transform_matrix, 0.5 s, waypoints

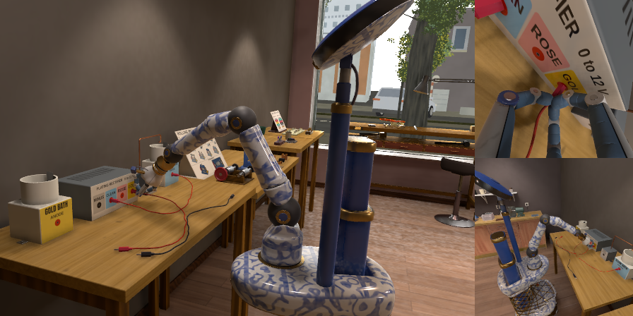R 624 -250 911, 63 -30 -72, -5 -94 35, 1, tips 0 -10 132, 3 2 128, -9 6 133. Base. Camera 207 1230 1374, 1 -98 -20, -100 -2 4
matrix: 0.778 -0.050 0.626 0.624 0.184 -0.935 -0.303 -0.250 0.601 0.351 -0.718 0.911; gripper: 0.001; thumb: 0.000 -0.010 0.132; index: 0.003 0.002 0.128; middle: -0.009 0.006 0.133
base: 0.000 0.000 0.000

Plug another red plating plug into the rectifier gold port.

matrix: 0.772 -0.056 0.633 0.620 0.185 -0.933 -0.308 -0.249 0.608 0.355 -0.710 0.912; gripper: 0.008; thumb: 0.000 0.008 0.119; index: -0.011 -0.006 0.113; middle: 0.014 -0.008 0.111
base: 0.001 0.000 0.000
